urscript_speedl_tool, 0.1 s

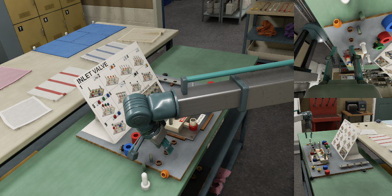R 2 593 615, 28 90 32, -75 0 67, 34. Camera 709, -5 54 84, 100 9 0

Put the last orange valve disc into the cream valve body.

speedl(in_tool([0.138, -0.030, 0.042, -0.15, -0.06, -0.24]), a=5)
rq_move(164)
